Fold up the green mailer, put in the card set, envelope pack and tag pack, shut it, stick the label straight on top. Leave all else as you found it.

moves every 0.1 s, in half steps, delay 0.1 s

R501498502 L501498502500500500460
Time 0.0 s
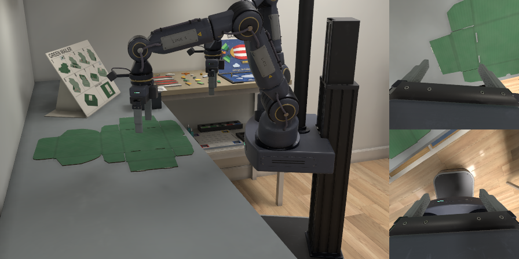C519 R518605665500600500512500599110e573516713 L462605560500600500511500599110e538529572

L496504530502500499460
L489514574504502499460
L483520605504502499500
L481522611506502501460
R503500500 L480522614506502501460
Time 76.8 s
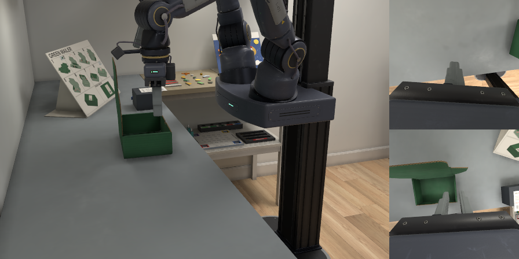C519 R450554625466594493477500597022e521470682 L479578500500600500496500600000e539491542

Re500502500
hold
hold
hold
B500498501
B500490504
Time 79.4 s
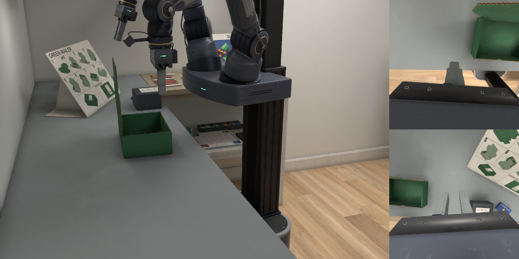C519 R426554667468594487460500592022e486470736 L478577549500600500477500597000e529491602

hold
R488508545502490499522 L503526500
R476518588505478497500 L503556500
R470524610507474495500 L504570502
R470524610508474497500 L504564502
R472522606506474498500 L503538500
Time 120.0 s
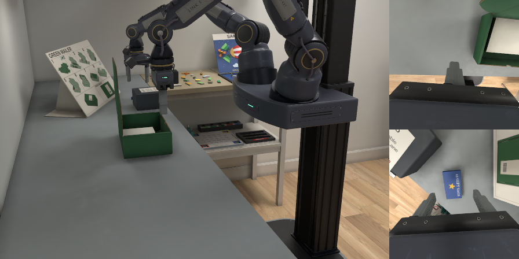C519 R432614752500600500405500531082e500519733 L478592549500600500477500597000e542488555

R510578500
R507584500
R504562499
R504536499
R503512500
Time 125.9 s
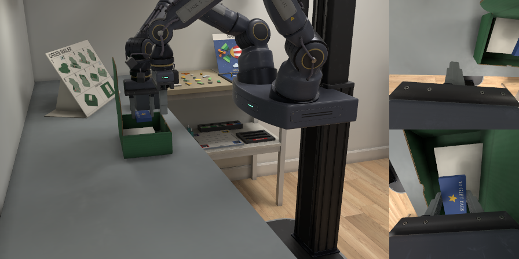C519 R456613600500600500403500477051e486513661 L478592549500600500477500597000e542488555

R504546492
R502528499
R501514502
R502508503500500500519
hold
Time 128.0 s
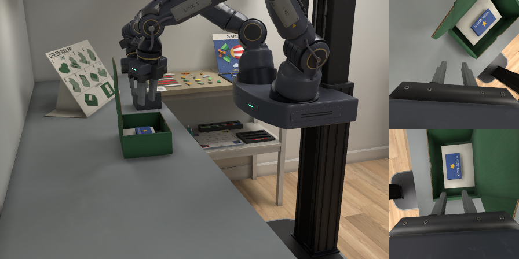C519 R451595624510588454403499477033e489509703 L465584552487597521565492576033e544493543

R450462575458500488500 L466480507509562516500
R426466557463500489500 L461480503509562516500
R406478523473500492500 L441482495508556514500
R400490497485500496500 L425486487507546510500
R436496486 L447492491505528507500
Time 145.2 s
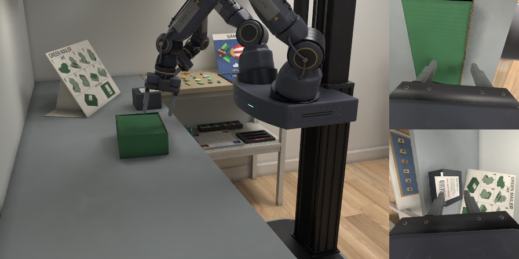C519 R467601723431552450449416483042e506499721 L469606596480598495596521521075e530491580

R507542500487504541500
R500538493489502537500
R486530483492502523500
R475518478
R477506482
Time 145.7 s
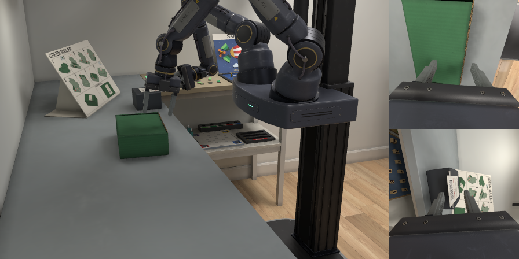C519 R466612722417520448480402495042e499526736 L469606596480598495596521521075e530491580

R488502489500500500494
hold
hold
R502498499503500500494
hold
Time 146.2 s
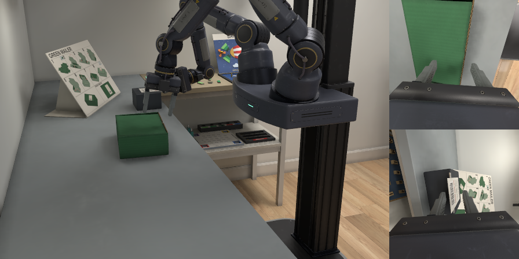C519 R463613720417520448480402495036e499526735 L469606596480598495596521521075e530491580

R502498499500500500494
hold
R502498499500500500494
hold
R502498499500500500494
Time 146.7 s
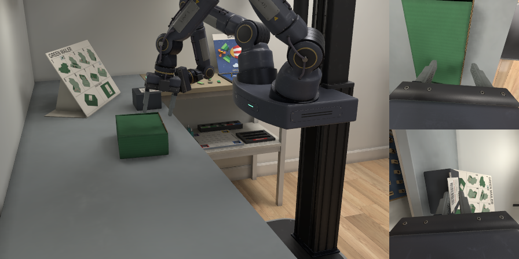C519 R463613720417520448480402494019e499526735 L469606596480598495596521521075e530491580

hold
R504498499500500500496
hold
R502498499500500500497
R502496499
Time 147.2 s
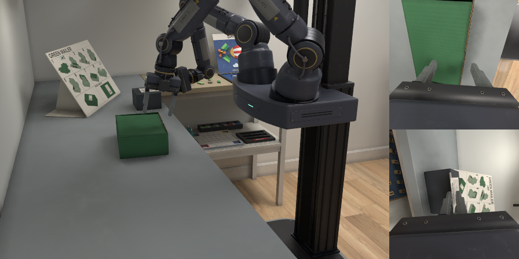C519 R463613720417520448480402494008e499526735 L469606596480598495596521521075e530491580

hold
R502498499
hold
hold
hold
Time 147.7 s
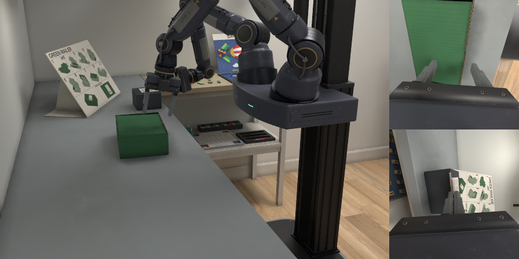C519 R463613720417520448480402494000e499525735 L469606596480598495596521521075e530491580

hold
hold
hold
hold
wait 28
R506484501 L472486485502500496494
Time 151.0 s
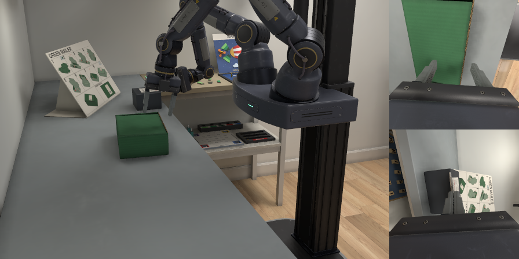C519 R463613720417520448480402494000e499526735 L469606596480598495596521521075e530491580

R510468503 L444474469503500490500
R516458506 L428468460504500488500
R517454507 L429470462502500489494
R521448512 L429468462503498490500
R522444514 L429466462503498490494
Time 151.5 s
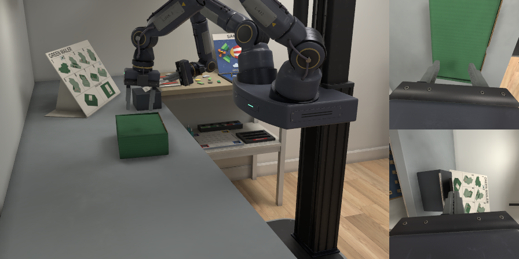C519 R466604722417520448480402494000e502518734 L453600588488599497597512521063e524498573

R517462507 L429468462502500489500
L434470466503500490494
L457480477501500494500
R502498499 L486490490500500500494
hold
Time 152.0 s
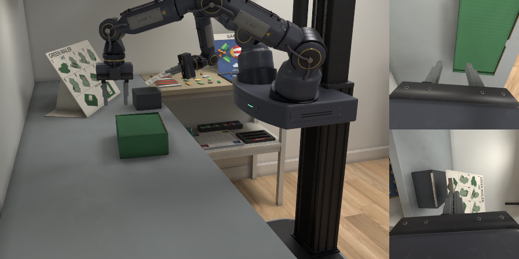C519 R468598723417520448480402494000e505511733 L437594581497600499598503522045e515512572

L503498498500500500494
hold
L502500499500500500494
L503498500
L503498500501500502494
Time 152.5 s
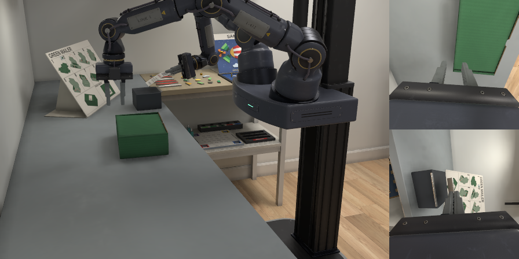C519 R468598723417520448480402494000e505511733 L438594581497600499598503522033e514512572

hold
R503498500 L503498498500498500494
hold
L502498499500500500494
hold
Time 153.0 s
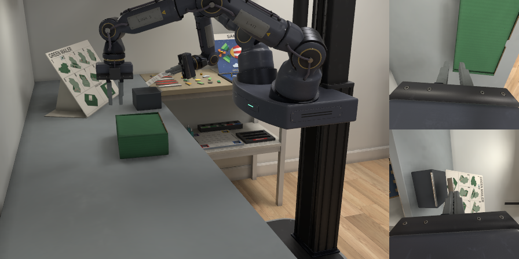C519 R468598723417520448480402494000e505511733 L438593581497600499597503523015e515512572

L503498498500500500495
hold
L504498499500500500497
B497499500
L502498499500500500497 B488494500
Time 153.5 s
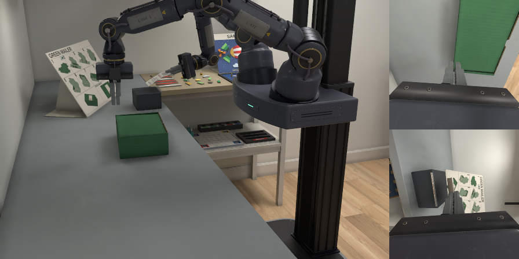C519 R468598723417520448480402494000e505512733 L438593581497600499597503522003e515512572

B477487500
B470483500
B474486500
B488493500
L496506491
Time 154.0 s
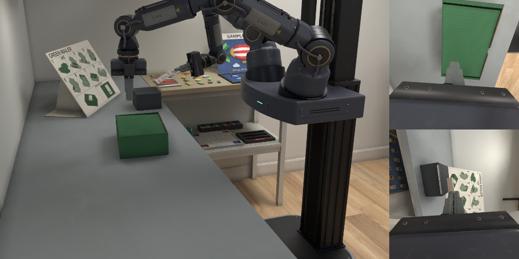C519 R478598734417520448480402495000e514512742 L448592591496600499597504522000e523512581

hold
hold
hold
hold
hold
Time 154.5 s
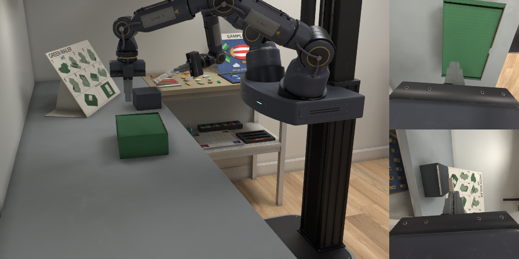C519 R477598733417520448480402494000e514511743 L447593590497600499597503522000e523512581

hold
hold
hold
R497500453
R491500408
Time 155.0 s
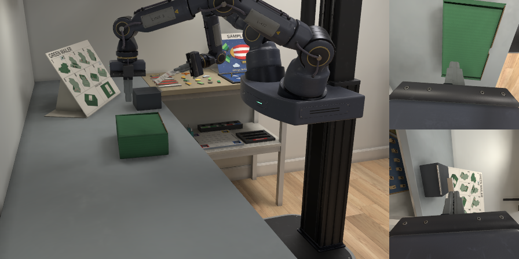C519 R477598732417520448480402494000e514512743 L446593590497600499597503522000e523512581

R491500386500502503500
R493500390
R492500388
R492500388500502500500
R490502389
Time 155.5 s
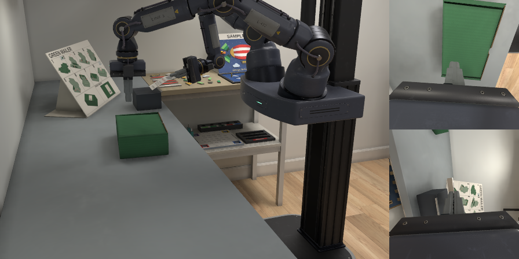C519 R474599703416519449481402495000e509511736 L446593590497600499597503522000e523512581

R491502386500502503500
R492500391e453526447
R492500391
R492500388500502500500
R491500386
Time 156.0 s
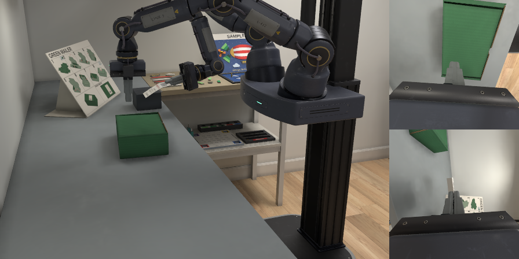C519 R470599674415518450482402495000e498516723 L446593590497600499597503522000e523512581

R490500389500502503500
R490502389
R492502391
R490500389501502502500
R492500391e486526424
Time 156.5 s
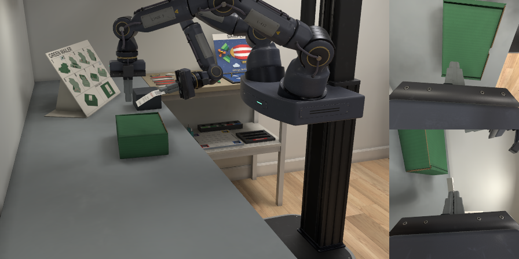C519 R467600644414517451483402496000e488523703 L446593590497600499597503522000e523512581

R492500391498502501500
R491502394498502501500
R490502389
R490500389501502502500e503522424
R493500400e504524436
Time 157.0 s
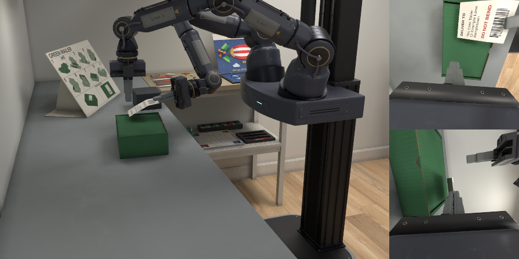C519 R464601614413516453484401496000e486529682 L446593590497600499597503522000e523512581

R498500438
R501498480
hold
R500498503498500501500
hold
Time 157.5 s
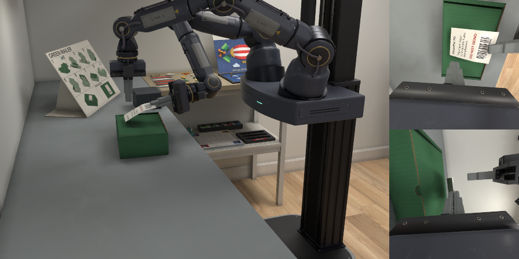C519 R463601603413515454485401496000e487532673 L447593590497600499597503522000e523512581

hold
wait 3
R502498503
hold
R501498502
hold
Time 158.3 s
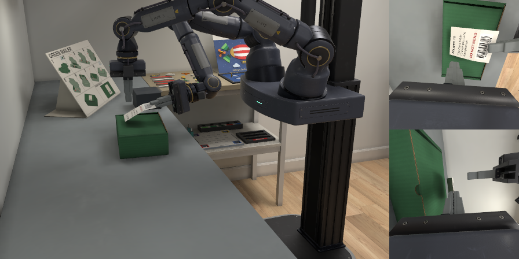C519 R463601604413515454485401497000e486532673 L447593590497600499597503522000e523512581

hold
R503518500 L499520516
R504538502 L495544531
R504542502 L492556540
R504532502 L492556537
R504518502 L497556527
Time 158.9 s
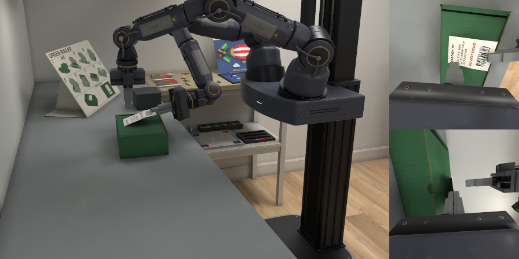C519 R463608604413515454485401497000e486537671 L445603596497600499597503522000e521517584

R503512500 L499556516
L500544507
L501528502
L503516500
R501498502 L503512500
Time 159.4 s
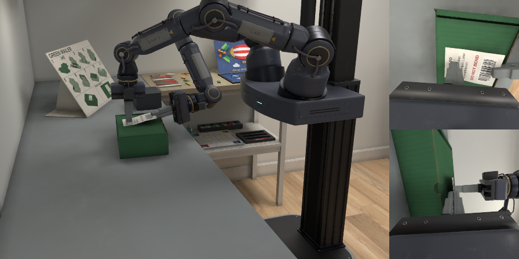C519 R463610604413515454485401497000e486540670 L444614599497600499597503522000e517524587

L503508500
hold
hold
R503496500500502500511
R503492500
R503492500500500500500
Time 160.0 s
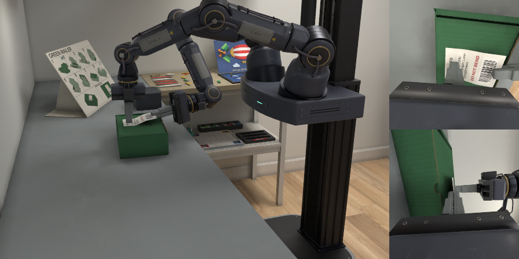C519 R463610604413515454485401497001e486540670 L444615599497600499597503523000e517524587

R507496503
R525496507e498506504
R544494510
R551490510
R549486510 L503504500
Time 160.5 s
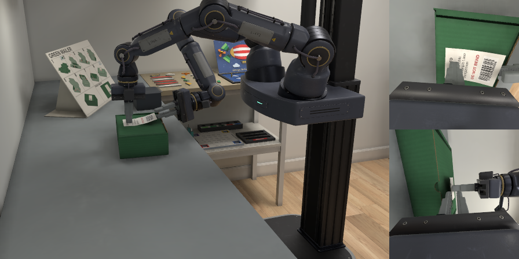C519 R468609605413515454485401496012e486540670 L444615599497600499597503523000e517525587

R544488510 L503490500
R535492507 L508476501
R522496504 L535474507
L561490513
L550510511
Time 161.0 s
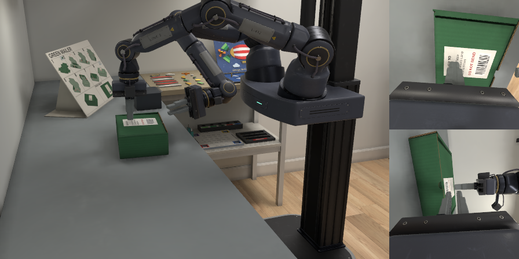C519 R477607607413515454485401497012e487541666 L447612600497600499597503522000e519520586

L523522505
L506522501500500500500
L503516500
L503508500
L503504500
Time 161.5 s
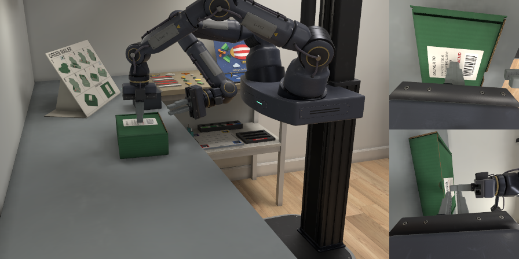C519 R477607607413515454485401497012e487541666 L453615601496600499597504522000e521516586

L503490500
L508476501
L537476508
L564492514
L552510512
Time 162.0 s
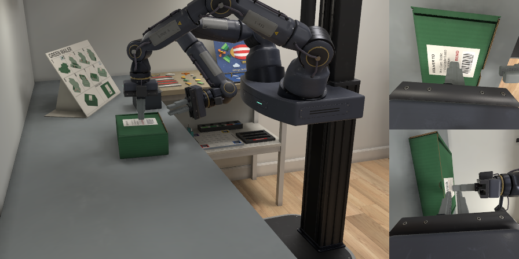C519 R477607607413515454485401497012e487541666 L456612602497600499597503522000e523512585

L523520505
L506520501
L500516500
hold
hold
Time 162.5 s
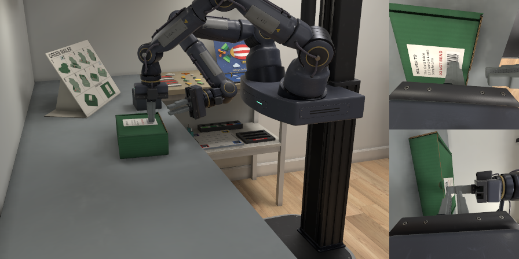C519 R477607607413515454485401497012e487541666 L463615603497600499597504522000e525509585

hold
hold
L503490500
R500498500500500500540 L500472497500500500540
R503496500500500500540 L489446481501500502540
R504490502500500500540e499500508 L479428463501500502540
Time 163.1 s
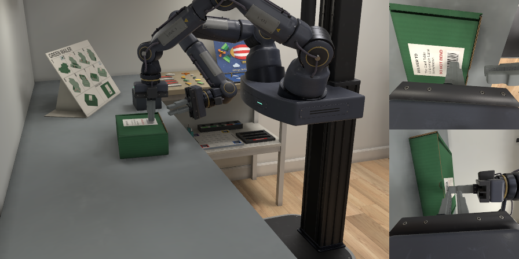C519 R477607607413515454485401497012e487541666 L462613603497600499597503522000e525508585

R506470501500500500540 L475422454500500500540
R508450501500500500532 L475426454500500500540
R513438501 L473426455500500500540
R511442502 L476428456500500500529
R507462503e503476515 L486456473
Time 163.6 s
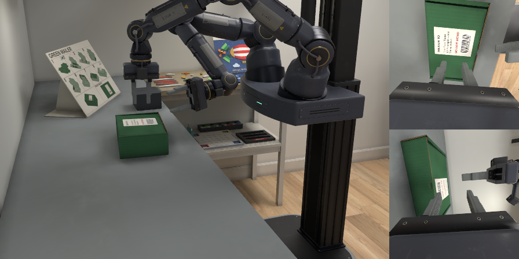C519 R479598608413515454485401496055e487534669 L456594592496600500597504522041e529504579

Re498494511 L496484491
hold
hold
hold
hold
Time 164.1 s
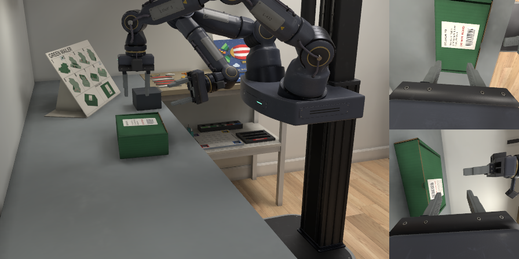C519 R479593608413515454484401496055e488530671 L454589588497600500597503522055e529504578

hold
hold
L501498502
hold
hold
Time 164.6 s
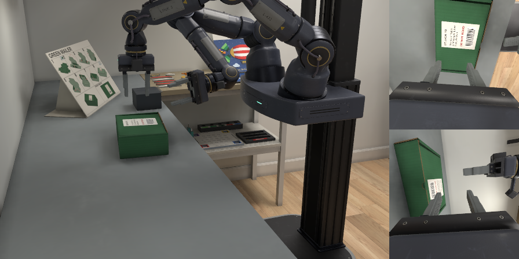C519 R479593608413515454485401497055e488530671 L453589589497600500597503522055e529504578

hold
hold
hold
hold
hold
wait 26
done
